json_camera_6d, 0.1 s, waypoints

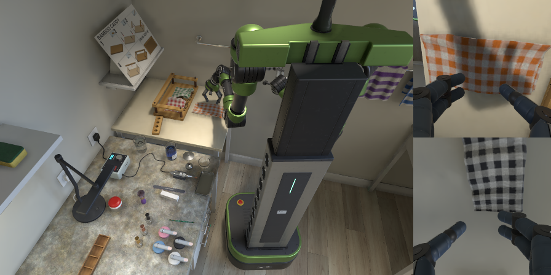R 424 -359 1614, 24 -63 74, 3 -76 -65, 45, tips 0 -32 145, 12 31 147, -12 30 147. L 38 -240 1786, 2 69 73, -97 -16 18, 49, tips 0 34 146, 12 -33 147, -12 -33 147. Base. Camera 1219, 0 -68 -73
{"right": {"position": [0.424, -0.359, 1.614], "rotation": [-0.969, -0.178, 0.168, 0.026, -0.757, -0.653], "gripper": 0.045, "thumb": [0.000, -0.032, 0.145], "index": [0.012, 0.031, 0.147], "middle": [-0.012, 0.030, 0.147]}, "left": {"position": [0.038, -0.240, 1.786], "rotation": [-0.245, 0.710, -0.661, -0.969, -0.163, 0.184], "gripper": 0.049, "thumb": [0.000, 0.034, 0.146], "index": [0.012, -0.033, 0.147], "middle": [-0.012, -0.033, 0.147]}, "base": [0.000, 0.000, 0.000]}

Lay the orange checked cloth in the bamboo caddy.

{"right": {"position": [0.425, -0.359, 1.613], "rotation": [-0.969, -0.178, 0.169, 0.026, -0.757, -0.653], "gripper": 0.045, "thumb": [0.000, -0.031, 0.145], "index": [0.012, 0.030, 0.147], "middle": [-0.012, 0.031, 0.147]}, "left": {"position": [0.038, -0.226, 1.801], "rotation": [-0.244, 0.711, -0.659, -0.969, -0.160, 0.187], "gripper": 0.049, "thumb": [0.000, 0.033, 0.146], "index": [0.012, -0.033, 0.147], "middle": [-0.012, -0.033, 0.147]}, "base": [0.000, 0.000, 0.000]}
